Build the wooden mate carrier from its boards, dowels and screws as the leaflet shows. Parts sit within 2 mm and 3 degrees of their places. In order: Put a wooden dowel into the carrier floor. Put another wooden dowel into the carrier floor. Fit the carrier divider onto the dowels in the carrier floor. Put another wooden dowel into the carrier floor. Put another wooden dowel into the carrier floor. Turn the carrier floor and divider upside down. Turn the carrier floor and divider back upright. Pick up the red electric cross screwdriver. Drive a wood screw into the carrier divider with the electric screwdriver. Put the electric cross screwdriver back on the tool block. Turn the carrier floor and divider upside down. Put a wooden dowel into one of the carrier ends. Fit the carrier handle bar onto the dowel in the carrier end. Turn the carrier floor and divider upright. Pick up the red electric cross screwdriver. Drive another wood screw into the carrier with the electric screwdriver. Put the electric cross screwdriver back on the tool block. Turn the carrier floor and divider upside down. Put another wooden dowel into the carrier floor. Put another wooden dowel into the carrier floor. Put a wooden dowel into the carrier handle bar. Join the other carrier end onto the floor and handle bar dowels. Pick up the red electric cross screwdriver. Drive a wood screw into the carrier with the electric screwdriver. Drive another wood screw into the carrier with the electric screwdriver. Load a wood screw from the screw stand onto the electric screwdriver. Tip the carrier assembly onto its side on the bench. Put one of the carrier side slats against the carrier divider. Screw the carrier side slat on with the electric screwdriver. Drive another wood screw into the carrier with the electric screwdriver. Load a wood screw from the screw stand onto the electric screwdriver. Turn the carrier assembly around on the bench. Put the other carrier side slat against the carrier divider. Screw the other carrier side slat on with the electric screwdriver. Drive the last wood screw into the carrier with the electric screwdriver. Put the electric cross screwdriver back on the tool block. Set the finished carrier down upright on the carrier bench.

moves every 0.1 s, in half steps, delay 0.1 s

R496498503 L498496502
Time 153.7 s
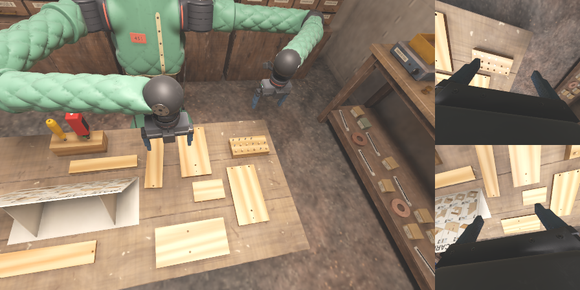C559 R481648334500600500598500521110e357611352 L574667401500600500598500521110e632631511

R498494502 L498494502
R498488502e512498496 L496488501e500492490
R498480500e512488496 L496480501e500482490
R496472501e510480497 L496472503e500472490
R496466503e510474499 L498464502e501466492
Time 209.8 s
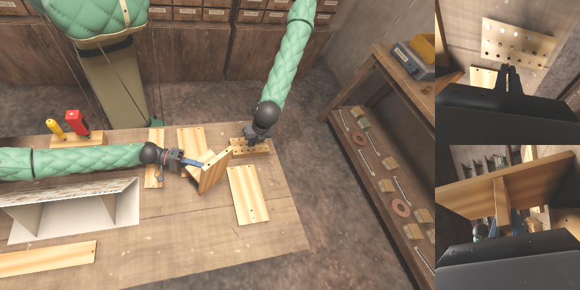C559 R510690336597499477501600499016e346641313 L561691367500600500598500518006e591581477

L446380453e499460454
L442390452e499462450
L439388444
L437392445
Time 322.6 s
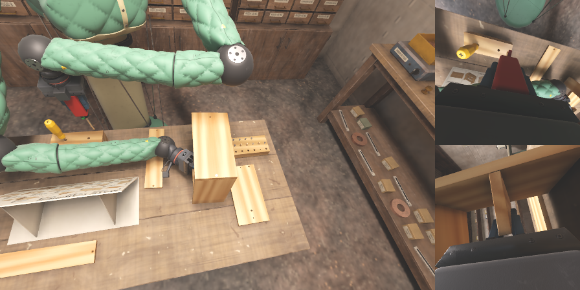C559 R516690325583500444500600501016e354656326 L405657374501600508598498521042e532599384

L630476547529490494500e611476578
L630476545531490493500e610478587
L630478541529490494500e605476591
L633478539529490494500e599470596
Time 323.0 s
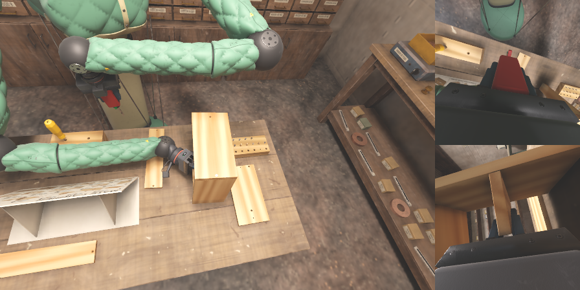C559 R516690325583500444500600501016e354656325 L432653384503596528596489526042e553595401

L637478534527492494500e596466601
L634480528523492494500e586468602
L635482524521494495500e580464603
L638482520518494495500
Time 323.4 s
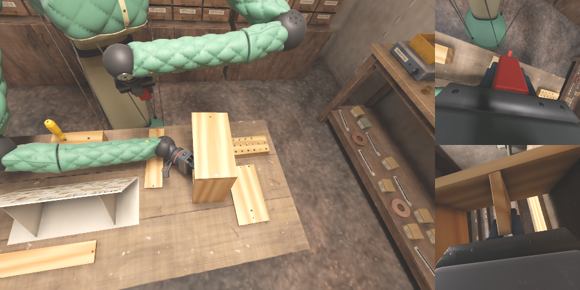C559 R516690325583500444500600501016e353656325 L459649390504589545594481529042e571588421

L638482514512496496500
L635486508506498499500
L634488504502500500500
L639490497496502501500
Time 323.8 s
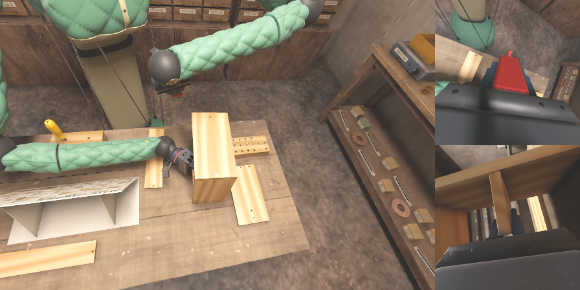C559 R516690325583500444500600500016e353656325 L487647392503586551593478530042e584581444

L638492489488504502500e538466606
L635496482480508503500e532468602
L634502474472510502500e525474601
L628508465466512505500
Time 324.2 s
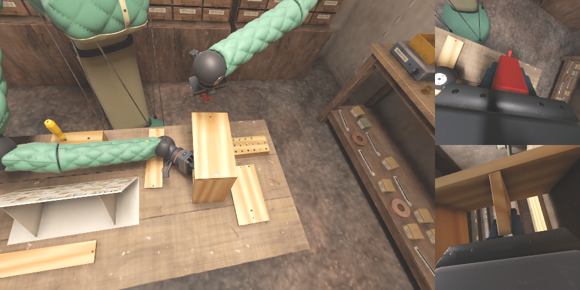C559 R516690325583500444500600500016e353656325 L516646390503590542594483528042e591574467

L621514456460514506500
L613528447456516507500
L597542443456514507500e504512566
L566554452466512505500
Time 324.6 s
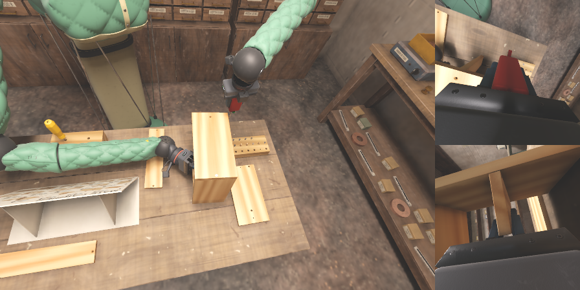C559 R516690325583500444500600500016e353656325 L540651381501599516597495522042e593575485

L539562462476508504500
L513552480488504500500
L503536491
L498518498
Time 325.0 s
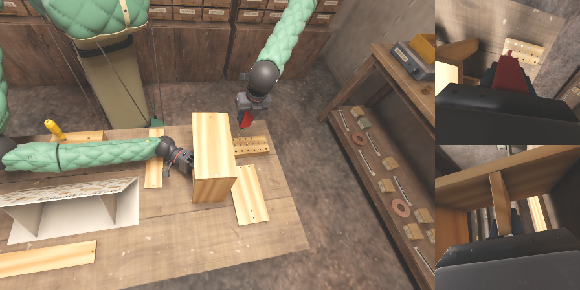C559 R516690325583500444500600500016e353656325 L548663375500600502598500518042e592579488

hold
hold
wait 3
L494494499
hold
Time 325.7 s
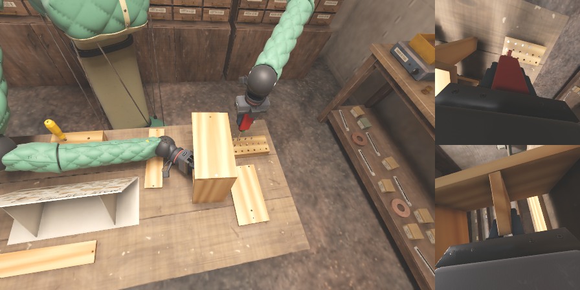C559 R516690325583500444500600500016e353656325 L548665374500600502598500518042e592580488

L494494499
hold
hold
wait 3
L498516500
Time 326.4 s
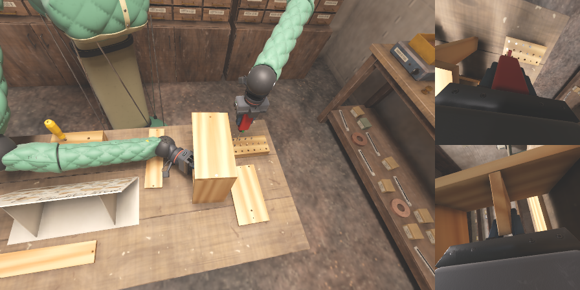C559 R516690325583500444500600500016e353656325 L547665374500600502598500518042e592580487

L496534501
L496538503
L496526501
L496512501
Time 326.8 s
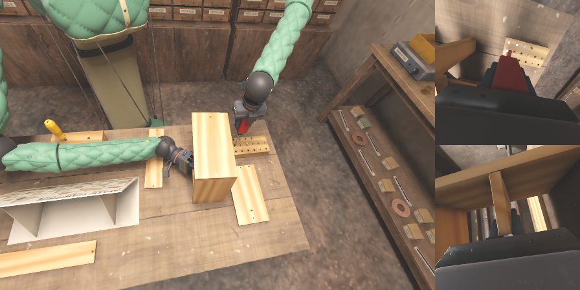C559 R516690325583500444500600500016e353656325 L547672374500600502598500518042e591583487

hold
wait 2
L498496500
L498500500
L498502500
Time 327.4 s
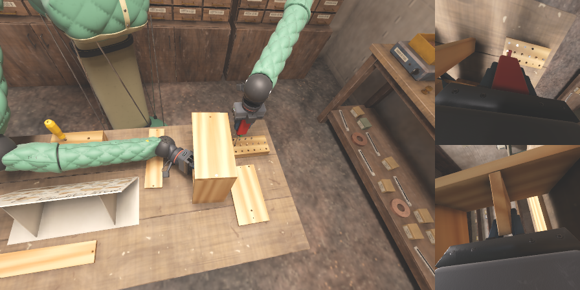C559 R516690325583500444500600500016e353656325 L547673374500600502598500518042e591584486

L498504500
L498504500e500498488
L496504503
L496508503
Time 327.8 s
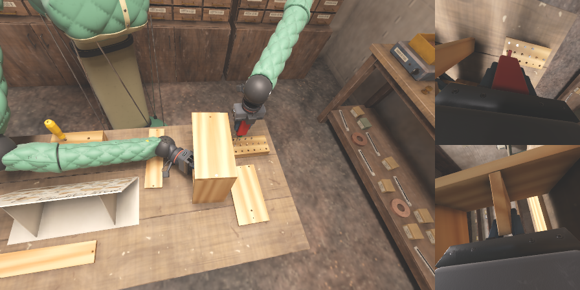C559 R516690325583500444500600501016e353656325 L547674374500600502598500518042e591583486

L498506500500500502500
hold
hold
L496508503
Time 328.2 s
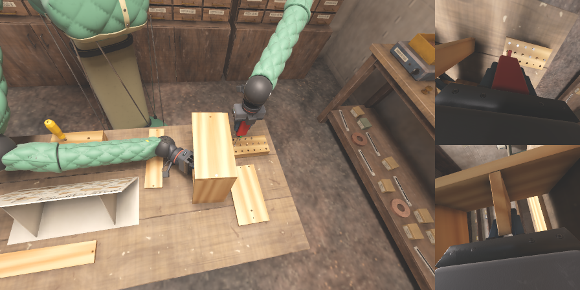C559 R516690325583500444500600500016e353656325 L547674374499600502598500518042e591583486

hold
hold
hold
hold
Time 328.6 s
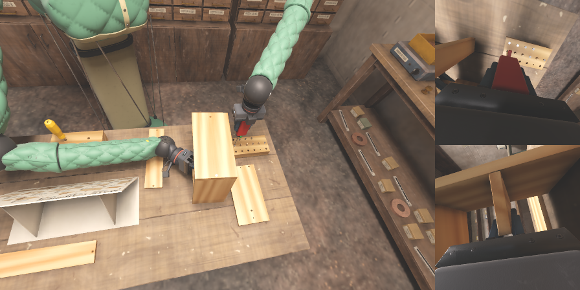C559 R516690325583500444500600500016e353656325 L547675374499600502598501518042e591583486

hold
hold
hold
L496484503
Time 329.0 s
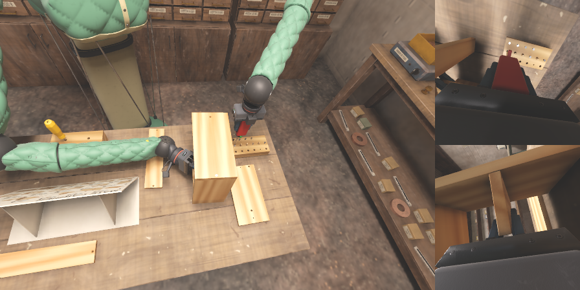C559 R516690325583500444500600500016e353656325 L547675374499600502598501518042e591583486

L496460503
L498422500
L499394506
L501374518e508450523
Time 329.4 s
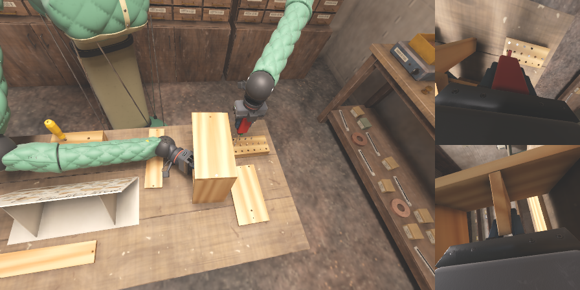C559 R516690325583500444500600500016e353656325 L547665374499600502598501518042e592579489

L503368534e508444537
L498362539e503448536
L487362536e502454528
L469366523e503452506
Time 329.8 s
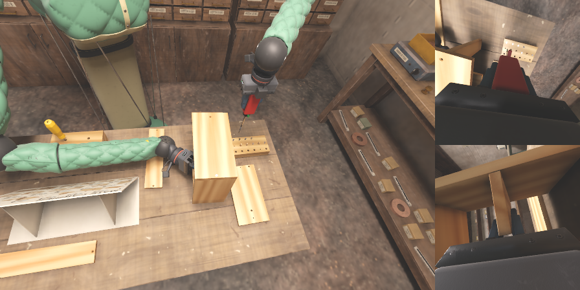C559 R516690325583500444500600501016e353655326 L547639381499600502598501518042e593568498

L453366509e504454485
R496500501500500500500 L436368491
L424380479
L414394464
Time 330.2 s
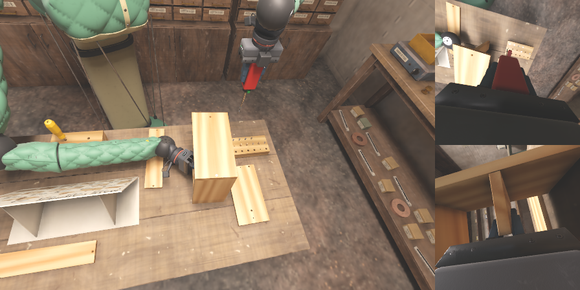C559 R516690325583500444500600500016e353656325 L538613382499600502598501518042e593559492

L406402453e494462392
L409426449e490462390
L416446450
L436476461
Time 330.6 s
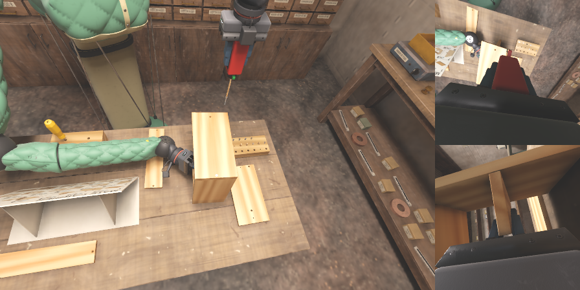C559 R516690325583500444500600500016e353656325 L520596372499600502598500518042e592551472

L453498473
L476514485
L489520496
L496514501
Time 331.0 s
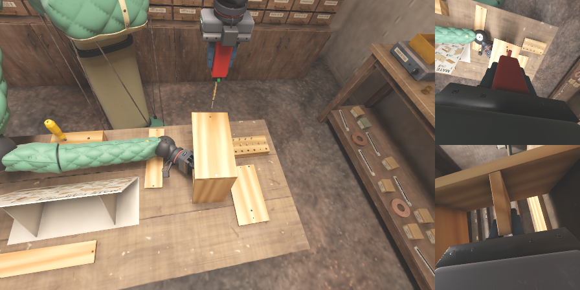C559 R516690325583500444500600500016e353656325 L513597367499600502598501518042e591552464

L496504503
hold
hold
hold
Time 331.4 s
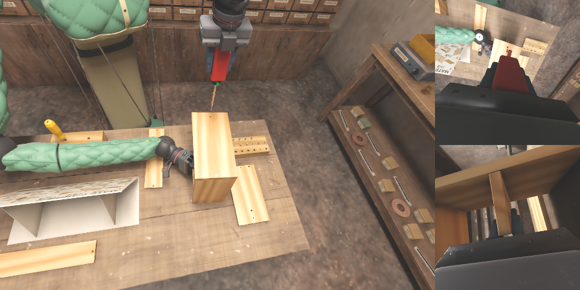C559 R516690325583500444500600500016e353656325 L513599367499600502598501518042e591553464

hold
hold
hold
hold
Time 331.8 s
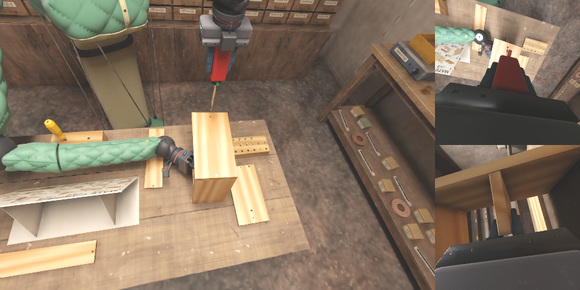C559 R516690325583500444500600500016e353656325 L513599367499600502598501518042e591553464

L496508501500500498500
L496520503
L496528503
L496526503
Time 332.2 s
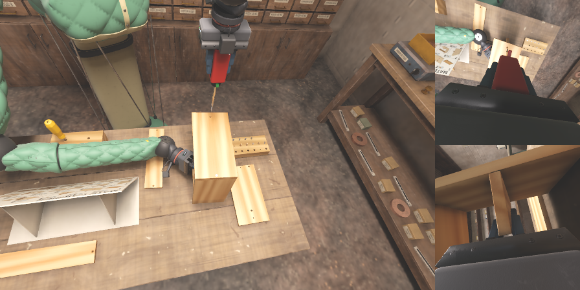C559 R516690325583500444500600500016e353656325 L513602367500600502598500518042e591555464

L496526503
L496522503
L496512501
hold
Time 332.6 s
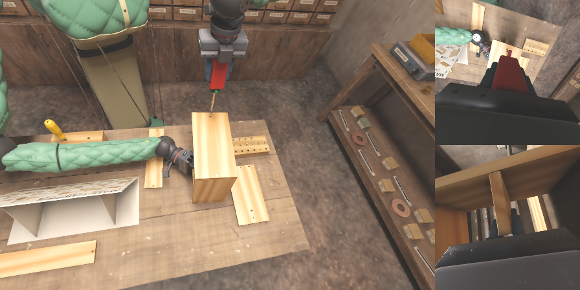C559 R516690325583500444500600500016e353656325 L513608368500600502598500518042e591557465

hold
hold
L496504501e497500490
L496514501
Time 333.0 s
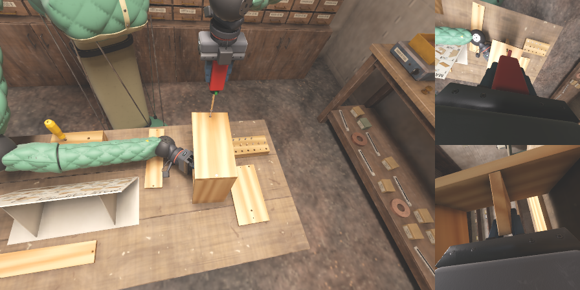C559 R516690325583500444500600500016e353656325 L513608367500600502598500518042e591557465

L496518501
L496518501
L496510501
L496510501
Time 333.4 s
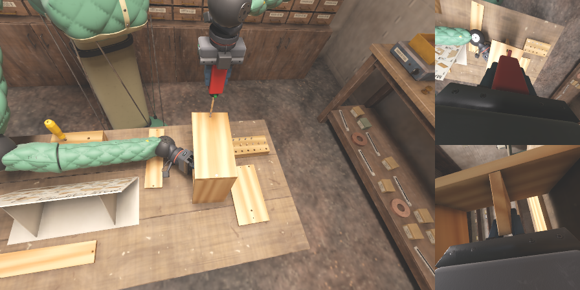C559 R516690325583500444500600500016e353656326 L513611367500600502598500518042e591558464

hold
L496512501
hold
L496512503
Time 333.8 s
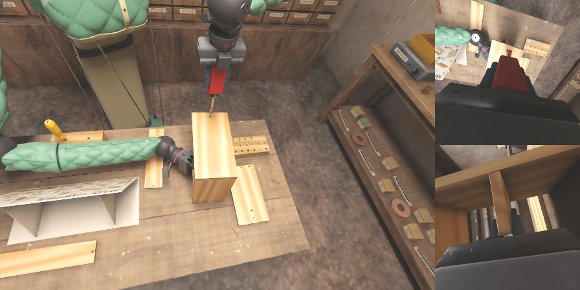C559 R516690325583500444500600500016e353656325 L512612367500600502598500518042e591558464

L496514503
hold
hold
L496512501
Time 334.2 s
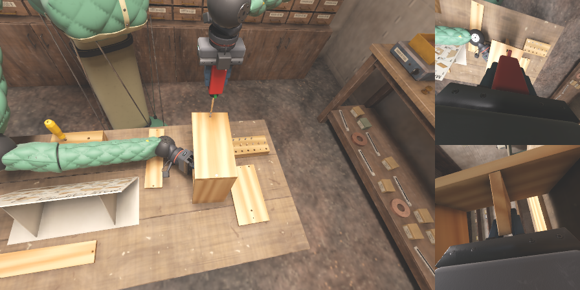C559 R516690325583500444500600500016e353656325 L512612367500600502598500518042e591559464

hold
hold
hold
hold
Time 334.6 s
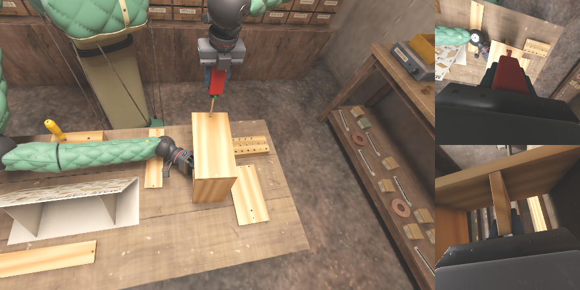C559 R516690325583500444500600500016e353656325 L513612367500600502598500519042e591559464

hold
hold
L496514501
L496518501
